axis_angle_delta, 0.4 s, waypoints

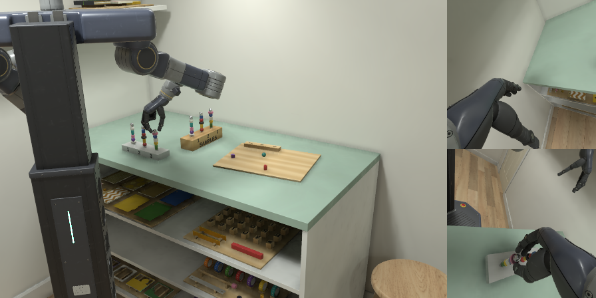R 476 -247 124, 0 0 -100, -10 100 0, 20, tips 15 30 124, 24 64 126, 6 66 126, -10 41 63, -21 39 56. L 495 182 246, 0 0 -100, -100 0 0, 96, tips 15 12 123, 21 -106 124, 4 -106 125, -13 -107 122, -28 -104 102. Base. Camera -1255 -245 683, 92 -15 -36, -17 -98 -2

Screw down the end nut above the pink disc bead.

right position: -0.1 0.1 -0.2; rotation: 0.01 0.01 1.00 7.5; gripper: 2.1; thumb: 0.0 -0.1 0.0; index: 0.0 0.1 0.0; middle: 0.0 -0.1 0.0; ring: 0.0 0.0 0.3; little: 0.0 0.0 0.3
left rotation: -0.60 0.80 0.00 0.1
base: 0.0 0.0 0.0
